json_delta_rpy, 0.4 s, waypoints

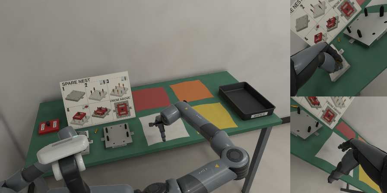R 571 -266 921, 0 0 -100, 99 17 0, 96, tips 17 -13 122, 29 106 123, 6 107 125, -18 107 121. L 550 157 857, 0 0 -100, -100 -1 0, 2, tips 16 -37 124, 24 -57 125, 6 -55 124, -13 -40 63. Base. Camera -315 -205 1778, 82 1 -58, -3 -100 -6

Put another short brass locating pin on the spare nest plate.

{"right": {"position": {"x": 0.1, "y": 0.0, "z": -0.1}}, "left": {"position": {"x": 0.2, "y": 0.0, "z": 1.9}, "grip": 0.00, "thumb": {"thumb_x": 2.1, "thumb_y": -10.5, "thumb_z": -2.8}, "index": {"index_x": -0.9, "index_y": 6.5, "index_z": -2.1}, "middle": {"middle_x": 0.0, "middle_y": 3.4, "middle_z": -2.2}, "ring": {"ring_x": 0.0, "ring_y": 0.0, "ring_z": -5.0}}}
